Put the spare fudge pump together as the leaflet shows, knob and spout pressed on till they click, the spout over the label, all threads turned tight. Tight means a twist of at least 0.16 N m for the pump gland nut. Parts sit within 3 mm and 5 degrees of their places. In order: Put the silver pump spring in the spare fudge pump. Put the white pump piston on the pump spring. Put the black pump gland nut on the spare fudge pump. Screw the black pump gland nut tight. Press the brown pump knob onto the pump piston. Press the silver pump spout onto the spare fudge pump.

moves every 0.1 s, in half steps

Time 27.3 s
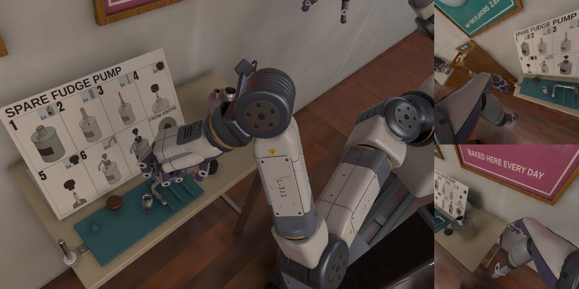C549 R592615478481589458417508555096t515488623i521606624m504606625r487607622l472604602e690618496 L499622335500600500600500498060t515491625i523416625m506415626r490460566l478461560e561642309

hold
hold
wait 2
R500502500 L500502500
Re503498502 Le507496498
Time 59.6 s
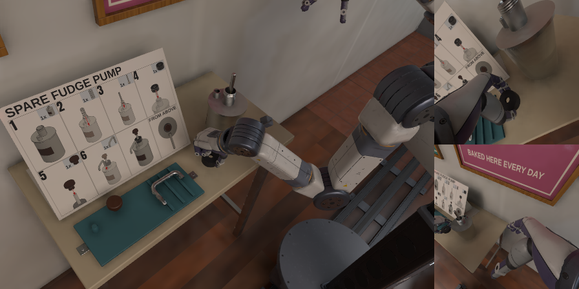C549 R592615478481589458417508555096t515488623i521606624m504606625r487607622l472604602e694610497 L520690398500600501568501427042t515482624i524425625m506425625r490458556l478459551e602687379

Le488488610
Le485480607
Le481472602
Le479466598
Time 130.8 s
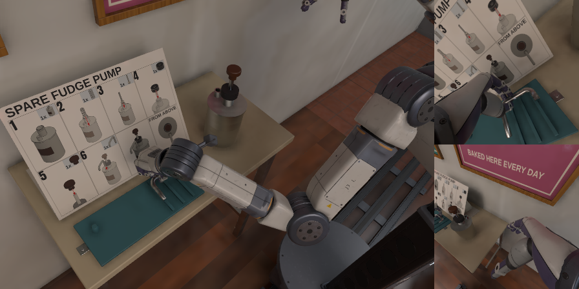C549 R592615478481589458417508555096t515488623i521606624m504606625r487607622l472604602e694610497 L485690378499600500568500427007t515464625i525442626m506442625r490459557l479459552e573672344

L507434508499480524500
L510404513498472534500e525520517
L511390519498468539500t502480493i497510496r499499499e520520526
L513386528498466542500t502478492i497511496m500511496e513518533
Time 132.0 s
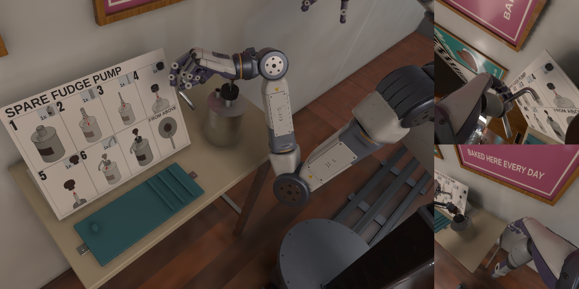C549 R592615478481589458417508555096t515488623i521606624m504606625r487607622l472604602e694610497 L495633410431566471572567482007t515464625i524442626m507442626r490457556l478458551e576680374

L533462610497464543500e500498591
L536474612495464542500e499492586
L538486616497464543500e502488585
L540500618497466543500e503484586
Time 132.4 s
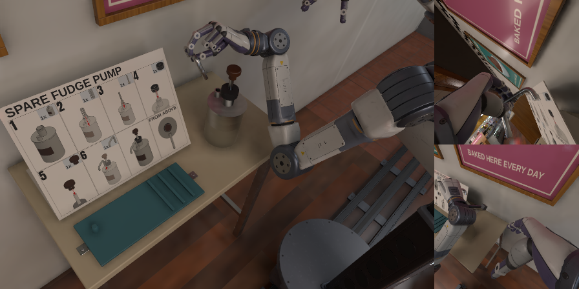C549 R592615478481589458417508555096t515488623i521606624m504606625r487607622l472604602e694610497 L503628433424544452551586498007t515464625i524442626m507442626r490457556l478458551e576679393

L542512615497466543500e502478585
L548532601497464543500e504476576
L552550579497464543500
L547560531498468539500
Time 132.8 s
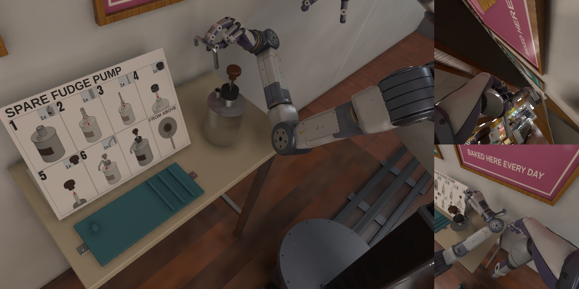C549 R592615479481589458417508555096t515488623i521606624m504606625r487607622l472604602e694610497 L513634451429520433522597505007t515464625i524442626m507442626r490457556l478458551e577675408

L532560485500474533500
L518546461500480523500
L508530461500486516500e506510482
L504516472501490508500e513510493
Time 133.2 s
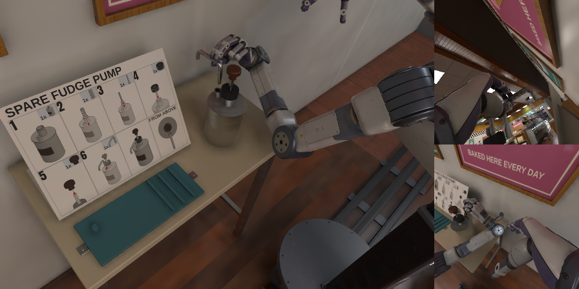C549 R592615478481589458417508555096t515488623i521606624m504606625r487607622l472604602e694610497 L517642445435509424505600507007t515464625i524442626m507442626r490457556l478458551e578676406

L502510484501494506500t502483494i498509497m499509496e516508500
hold
L500502497500498500500
hold
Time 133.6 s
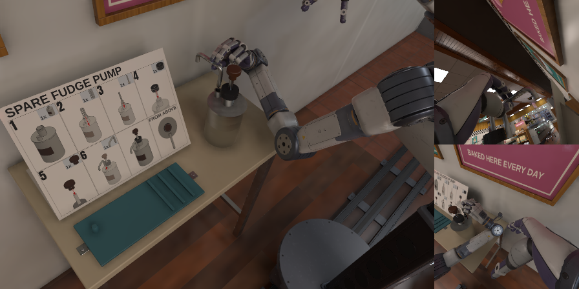C549 R592615478481589458417508555096t515488623i521606624m504606625r487607622l472604602e694610497 L517643443437508423503600507007t516464625i523442626m506442626r490457556l478458551e580677406

L498500499
hold
hold
L501506498494500501500
L501512498490502500500
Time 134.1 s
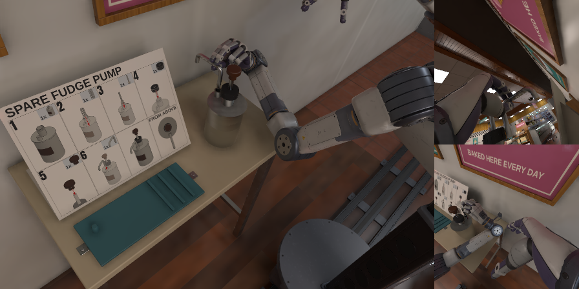C549 R592615478481589458417508555096t515488623i521606624m504606625r487607622l472604602e694610497 L517644443437506423503600505007t516464625i523442626m506442626r490457556l478458551e580677406

L500514497490502500500
L498512499
L500512500
L502510501
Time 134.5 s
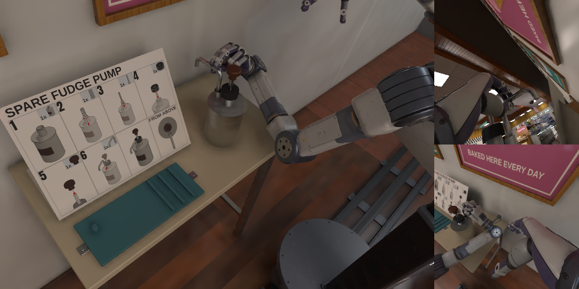C549 R592615478481589458417508555096t515488623i521606624m504606625r487607622l472604602e694610497 L517646443436503423503600502007t516464625i523442626m506442626r490457556l478458551e580678404

L500508500
hold
L500502500
hold
L500500500t501483494
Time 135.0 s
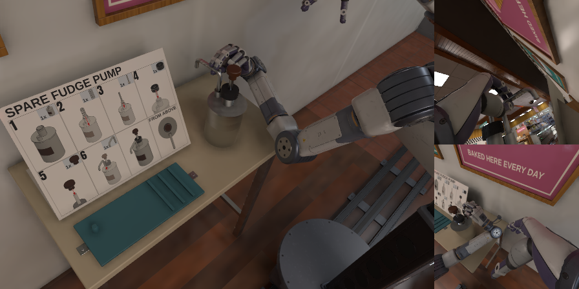C549 R592615478481589458417508555096t515488623i521606624m504606625r487607622l472604602e694610497 L517647443436504423503600502007t515464625i523442626m506442626r490457556l478458551e580678404

hold
hold
L500506500
L500512500
L500516500
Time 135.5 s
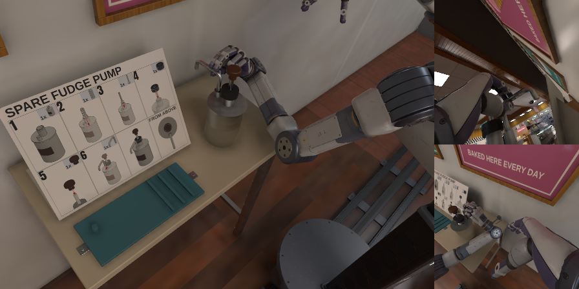C549 R592615478481589458417508555096t515488623i521606624m504606625r487607622l472604602e694610497 L517649443436504423503600502007t515464625i523442626m506442626r490457556l478458551e581678404

L500516500
L500516500
L500516500
L500516500
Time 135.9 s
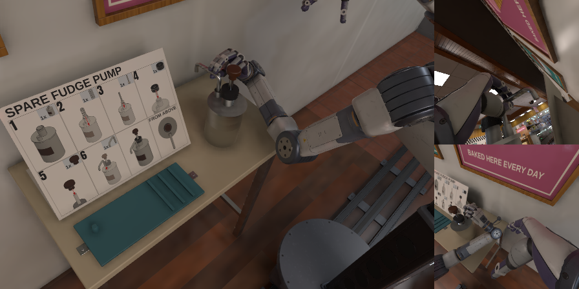C549 R592615478481589458417508555096t515488623i521606624m504606625r487607622l472604602e694610497 L517651443436503423503600502007t515463624i524441626m506441626r490457556l478458551e581678404

L501518498t500483493i498512495m500512494
L501518498t500482493i498514494m499515492
L501516498t500482493i497517494m499517492
Li496518493m498518491
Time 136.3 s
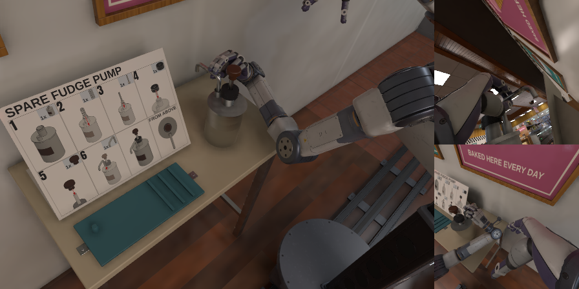C549 R592615478481589458417508555096t515488623i521606624m504606625r487607622l472604602e694610497 L518652443436503423502600502006t516459623i525438627m507438627r490457556l478458551e581678404

Lt500484494
Li496519493m498519491
Lt502481491i498516494m499516493
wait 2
L500508500
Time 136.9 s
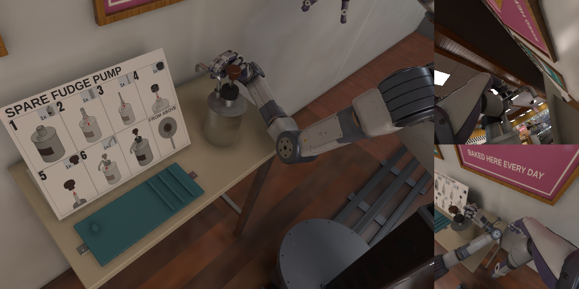C549 R592615478481589458417508555096t515488623i521606624m504606625r487607622l472604602e694610497 L517652443436503423502600502006t516459623i525438626m506437627r490457556l478458551e581678404

L500502500
L500496500
L500492500
L500490500
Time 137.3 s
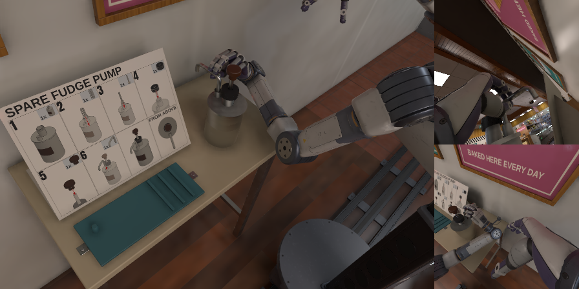C549 R592615478481589458417508555096t515488623i521606624m504606625r487607622l472604602e694610497 L517651443436503423503600502006t516462624i525441626m505440626r490457556l478458551e581678404

L500488500t502482493i497511496m500510495
L499490502t501483494i498509498m501507497
L499492502t502479493i498508498m501507497
Lt502475490i499509497m500507497
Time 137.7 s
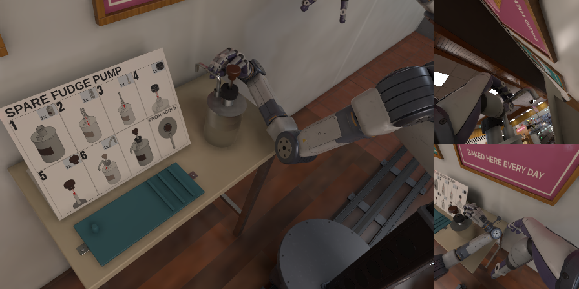C549 R591615478481589458417508555096t515488623i521606624m504606625r487607622l472604602e694610497 L517650443436504423504600502007t515465625i523443626m507443625r490457556l478458551e581678404

Lt503472489m499507497
Lt503474490
hold
hold
L502500501
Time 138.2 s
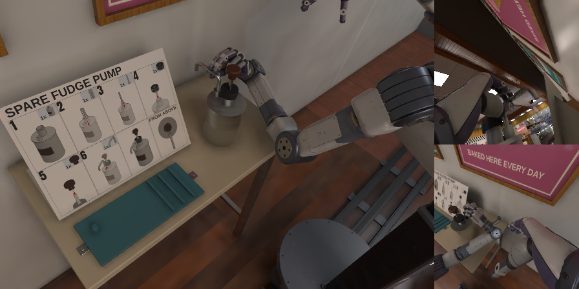C549 R591615478481589458417508555096t515488623i521606624m504606625r487607622l472604602e694610497 L517650443436504423504600502007t516465625i524443626m506443625r490457556l478458551e581678404

L502504501t502480493i498507498m500505498
L503504500t500493498i499502499m500502499
Lt500502500i500499500m500499500
Lt500504500i500498499m500498499
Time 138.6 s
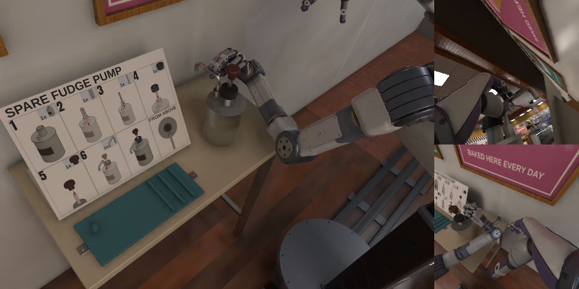C549 R592615478481589458417508555096t515488623i521606624m504606625r487607622l472604602e694610497 L517650443436504423503600502010t516466625i524441626m506441626r490457556l478458551e581678404

Lt499506500i500496499m500496499
Lt499510499i500490499m500491499r500502504l500502504
Lt499507500i500492500m500493500r500501504l500501503
Lt500503500i500496501r500502507l501502506
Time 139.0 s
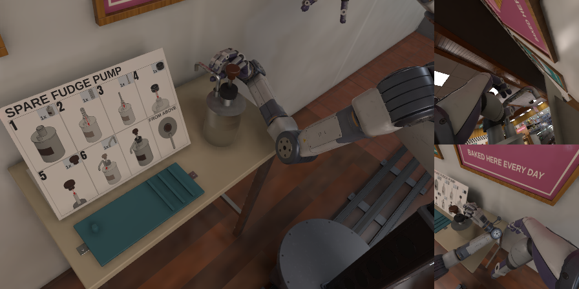C549 R592615478481589458417508555096t515488623i521606624m504606625r487607622l472604602e694610497 L517651443436504423503600502027t515475624i524432625m506433625r490458559l478460554e581678404

L500500503
L512500517t500499500r500500504l500500503
L528496532t500501500i499499500m500498501r500500502l500500502
L543482536m500498500r500500502l500500502
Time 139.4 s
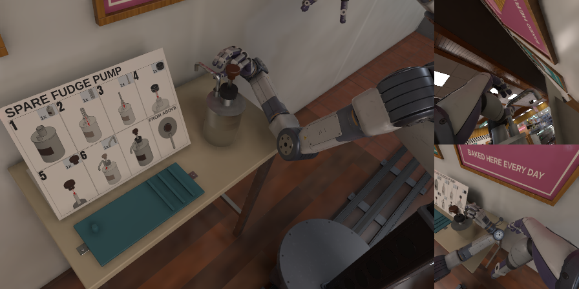C549 R592615478481589458417508555096t515488623i521606624m504606625r487607622l472604602e694610497 L521650447436504423503600502027t515474625i524432626m506432626r490459564l478461558e582677406

L552466531t500504500i500496500m500496500
L556452519r500500501
L555444510t500504500i500496500m500496500
L552444505
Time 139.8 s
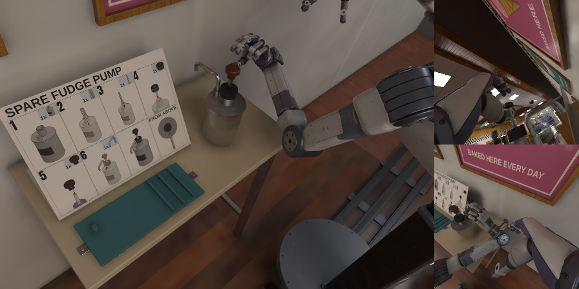C549 R592615478481589458417508555096t515488623i521606624m504606625r487607622l472604602e694610497 L533640450436504423504600502036t515478625i524428626m506428625r490459565l478461559e586677409

L545452505t500503500i500498500m500498500
L535464504t500502500
L524474501m500499500
L514486501
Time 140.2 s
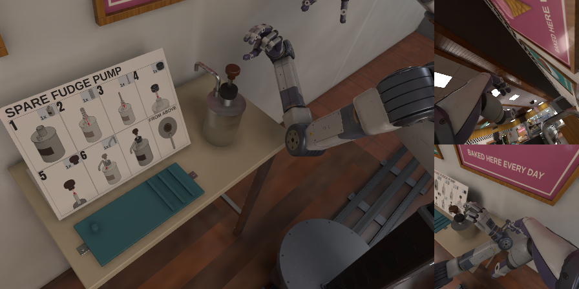C549 R592615478481589458417508555096t515488623i521606624m504606625r487607622l472604602e694610497 L539633451436504423504600502039t515480625i524426626m506426625r490459565l478461559e589678410

L507492501
hold
hold
hold
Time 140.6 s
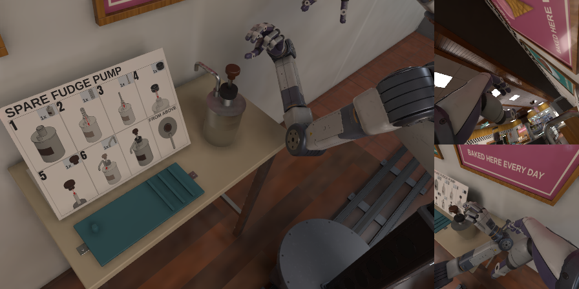C549 R592615478481589458417508555096t515488623i521606624m504606625r487607622l472604602e694610497 L540632451436504423503600502039t515480625i524426626m506426625r490459565l478461559e589678411

hold
hold
hold
hold
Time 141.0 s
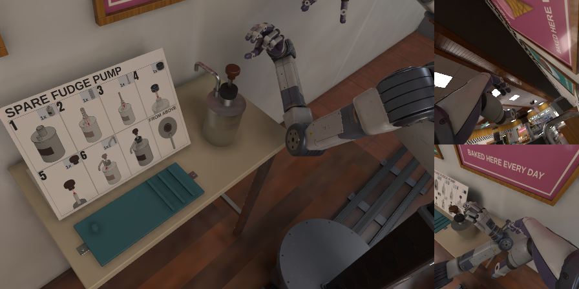C549 R592615478481589458417508555096t515488623i521606624m504606625r487607622l472604602e694610497 L540632451436504423503600502039t515480625i524426626m506426625r490459565l478461559e589678411

hold
hold
hold
hold
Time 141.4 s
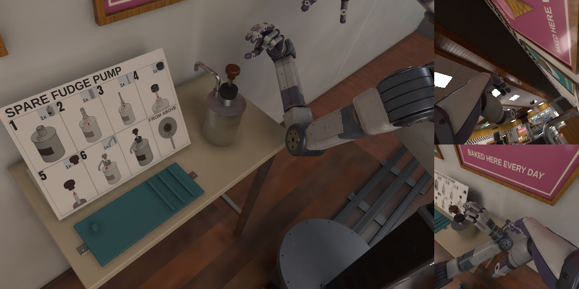C549 R592615478481589458417508555096t515488623i521606624m504606625r487607622l472604602e694610497 L540632451436504423503600502039t515480625i524426626m506426625r490459565l478461559e589678411

done
